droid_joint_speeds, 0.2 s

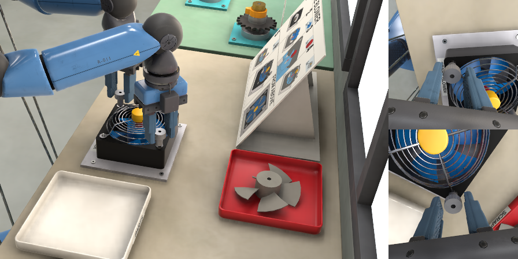R joints -20 -1 104 0 -103 80, 411 -93 94, 1 0 -100, 87 50 1, 35. L joints -35 -11 114 0 -104 -80, 315 51 95, 0 0 -100, 90 -43 0, 35. Torso joints 798. Base. Camera 435 -988 746, 4 81 -58, 100 -1 6

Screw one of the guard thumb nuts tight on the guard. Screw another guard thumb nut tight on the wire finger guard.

[0.01, 0.00, 0.01, 0.02, -0.01, -2.25, 0.63, 0.00, -0.01, 0.01, 0.00, 0.00, 2.24, 0.63, 0.000, 0.000, 0.000, 0.00]
